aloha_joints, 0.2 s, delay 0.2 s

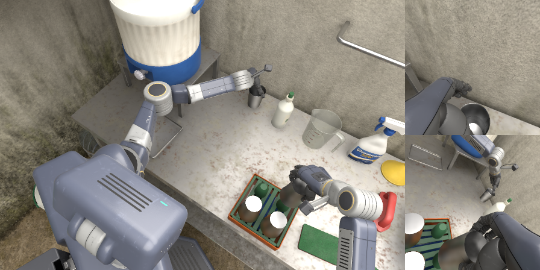R joints 38 94 -72 82 108 -74 -27, 521 -78 232, 1 1 -100, 31 95 1, 53, tips 15 13 124, 21 81 125, 4 81 125, -12 74 122, -27 76 109. L joints 38 86 -89 50 50 -52 101, 764 369 141, 51 -26 -82, -45 -89 0, 96, tips 15 12 123, 21 -106 124, 4 -106 125, -12 -107 121, -28 -105 102. Torso joints 561. Base. Camera 107 -138 1009, 30 42 -85, 83 -56 1
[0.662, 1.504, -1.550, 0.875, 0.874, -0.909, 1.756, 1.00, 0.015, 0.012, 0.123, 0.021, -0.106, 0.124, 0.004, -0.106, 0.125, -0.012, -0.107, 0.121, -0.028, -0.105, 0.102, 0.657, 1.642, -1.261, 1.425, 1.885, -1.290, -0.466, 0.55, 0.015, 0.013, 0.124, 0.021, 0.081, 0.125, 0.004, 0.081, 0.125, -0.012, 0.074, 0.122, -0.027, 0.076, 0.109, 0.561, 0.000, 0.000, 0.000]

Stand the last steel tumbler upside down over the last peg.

[0.659, 1.483, -1.559, 0.868, 0.857, -0.890, 1.768, 1.00, 0.015, 0.012, 0.123, 0.021, -0.106, 0.124, 0.004, -0.107, 0.125, -0.012, -0.107, 0.121, -0.028, -0.105, 0.102, 0.666, 1.634, -1.291, 1.437, 1.887, -1.260, -0.475, 0.40, 0.018, 0.045, 0.117, 0.020, 0.062, 0.122, 0.005, 0.069, 0.123, -0.012, 0.074, 0.122, -0.027, 0.076, 0.109, 0.562, 0.000, 0.000, 0.000]
